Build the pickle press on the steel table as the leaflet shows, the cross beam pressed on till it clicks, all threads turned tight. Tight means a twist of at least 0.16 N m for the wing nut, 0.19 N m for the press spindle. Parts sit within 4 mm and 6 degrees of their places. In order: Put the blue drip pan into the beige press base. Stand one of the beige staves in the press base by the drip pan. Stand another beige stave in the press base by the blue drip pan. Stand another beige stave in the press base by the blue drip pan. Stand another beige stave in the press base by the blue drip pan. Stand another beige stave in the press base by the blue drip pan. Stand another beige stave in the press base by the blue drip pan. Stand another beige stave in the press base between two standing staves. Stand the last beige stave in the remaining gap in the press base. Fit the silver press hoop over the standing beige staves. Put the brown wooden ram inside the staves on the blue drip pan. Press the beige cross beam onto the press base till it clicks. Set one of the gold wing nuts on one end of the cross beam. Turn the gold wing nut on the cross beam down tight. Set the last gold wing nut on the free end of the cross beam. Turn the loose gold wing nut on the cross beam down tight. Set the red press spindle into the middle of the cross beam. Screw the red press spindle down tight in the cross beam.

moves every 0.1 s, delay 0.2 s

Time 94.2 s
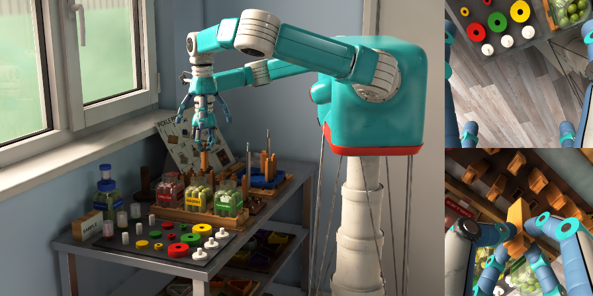C516 R480630731500600500582500442009t500488619i516500621m500511620r485500621e532576784 L483594654501600500505500600126t500573623i573500623m500427623r427500623e517528591

R519506546499533499500
R525516539499533498500
R530521533498534499500
R537524527498535500500
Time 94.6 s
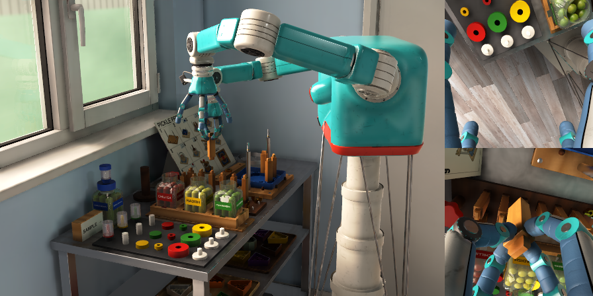C516 R488632751501600497545497411009t500488619i516500621m500511620r485500621e544577799 L483594654501600500505500600126t500573623i573500623m500427623r427500623e517528591

R543525521498534500500
R548525513498533500500
R550524507498532500500
R545519502498527500500
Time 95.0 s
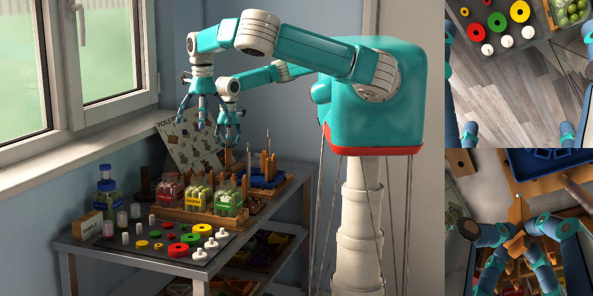C516 R506643761499600494494494400009t500488619i516500621m500511620r485500621e562580810 L483594654501600500505500600126t500573623i573500623m500427623r427500623e517528591

R538514498499521500500
R527509497499515500500
R515505498499508500500
R507502499500503500500
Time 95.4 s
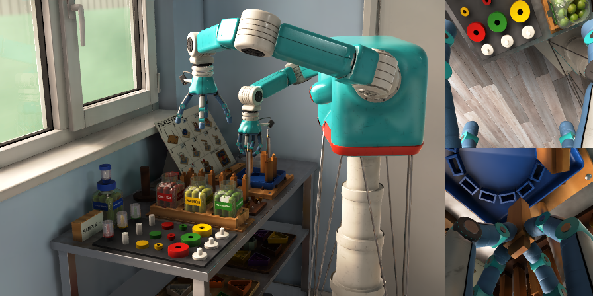C516 R522651760496600492462491408009t500488619i516500621m500511620r485500621e574582815 L483594654501600500505500600126t500573623i573500623m500427623r427500623e517528591

hold
Rt500521485i462501466r537501468
hold
hold
R501502500499501500500
